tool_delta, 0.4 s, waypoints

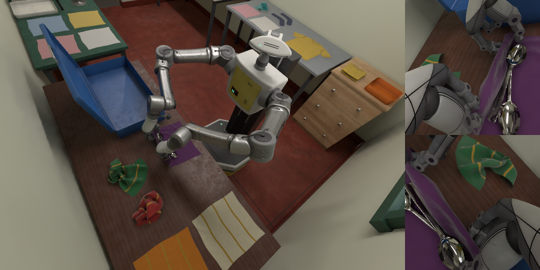R -152 950 584, 20 95 24, -60 31 -73, 34, tips 15 26 134, 26 76 135, 7 76 135, -11 43 71. L -62 922 441, 21 98 -3, 97 -21 -10, 0, tips 18 -45 133, 25 -57 135, 7 -55 134, -11 -47 60. Base. Camera 1776, 12 84 53, 99 -14 0

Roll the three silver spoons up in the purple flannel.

R500504499499499500494t500501500i500497500m500497500r500500500 L500500500t500492497i499504499m499504498r500501500 B500500500
